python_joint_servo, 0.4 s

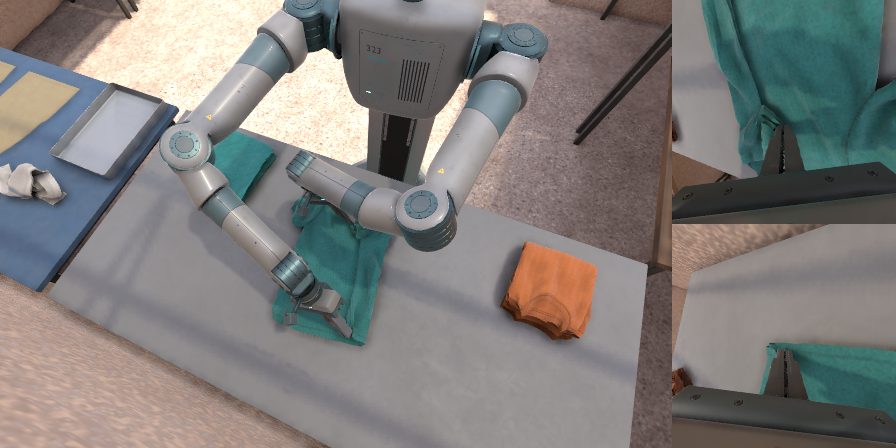R joints 87 21 -114 87 88 -28 71, 697 43 27, 24 56 -79, 1 -82 -57, 3. L joints 88 -8 -111 105 94 -93 113, 384 -44 33, -3 42 -91, 0 -91 -42, 3. Torso joints 694. Base. Camera 793 110 979, -37 -18 -91, -32 95 -6
right.servo_j([1.523, 0.372, -1.982, 1.522, 1.531, -0.486, 1.246])
right.gripper.move(0.003)
left.servo_j([1.542, -0.141, -1.937, 1.832, 1.646, -1.618, 1.978])
left.gripper.move(0.003)
torso.move(0.694)
base.move(0.000, 0.000, 0.000)

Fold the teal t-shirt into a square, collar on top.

right.servo_j([1.521, 0.376, -1.980, 1.521, 1.535, -0.486, 1.238])
right.gripper.move(0.000)
left.servo_j([1.537, -0.149, -1.939, 1.822, 1.643, -1.618, 1.977])
left.gripper.move(0.006)
